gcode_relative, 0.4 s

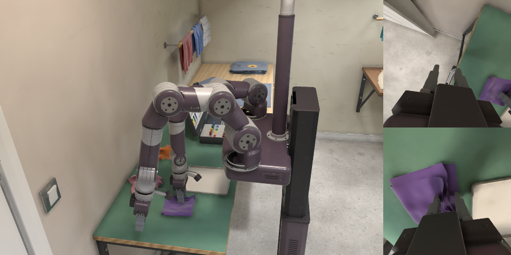R 353 28 20, -1 0 -100, 4 -100 0, 36. L 411 354 158, 20 10 -98, 19 -98 -6, 40. Base. Camera -45 1204 1040, 24 -85 -47, -97 -24 -6

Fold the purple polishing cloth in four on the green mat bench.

T1 G91 G1 X-0.2 Y-0.3 Z0.2 A0.0 B0.0 C0.0 S17.0
